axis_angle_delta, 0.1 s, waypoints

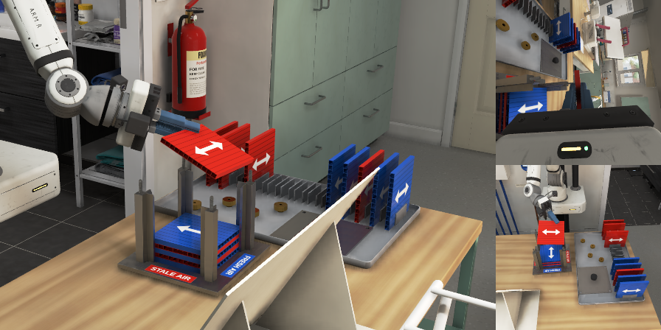R 637 19 223, 78 54 -31, 34 4 94, 8. Base. Camera 1337 -1061 643, -45 82 -35, 87 49 3

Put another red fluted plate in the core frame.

position: -1.6 -1.8 -0.5; rotation: 0.66 -0.12 0.74 4.5; gripper: 0.6
base: 0.0 0.0 0.0
